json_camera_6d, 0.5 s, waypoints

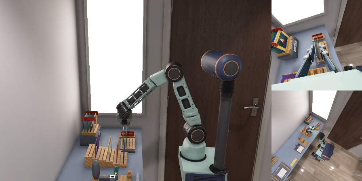R -69 218 1641, -1 41 91, 100 1 0, 20. Base. Camera 850, 1 -96 -27
{"arm": {"position": [-0.069, 0.218, 1.641], "rotation": [0.007, -0.914, 0.405, 1.000, 0.009, 0.003], "gripper": 0.020}, "base": [0.000, 0.000, 0.000]}

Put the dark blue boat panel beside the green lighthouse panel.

{"arm": {"position": [-0.072, 0.304, 1.518], "rotation": [0.012, -0.895, 0.447, 1.000, 0.011, -0.005], "gripper": 0.020}, "base": [0.000, 0.000, 0.000]}
